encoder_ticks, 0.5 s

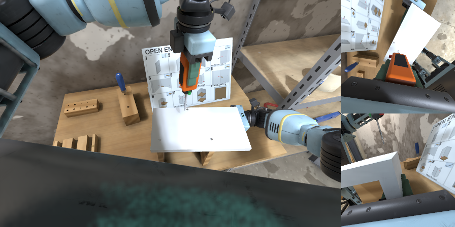R joints 70 25 -109 40 12 84 50, 482 -114 105, -17 99 3, 99 17 0, 18. L joints 108 14 -81 92 99 -101 15, 422 14 363, 0 0 -100, -90 -43 0, 42. Torso joints 511. Base. Head 9 53. Camera 94 11 627, 59 9 -80, 15 -99 0
2848,2328,811,2508,2189,3009,2615,18,3274,2206,1131,3090,3170,896,2214,42,511,0,0,2048,2145,2654

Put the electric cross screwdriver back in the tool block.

2848,2329,812,2509,2187,3008,2607,1,3277,2283,1119,3044,3155,886,1843,32,510,0,0,2048,2145,2654
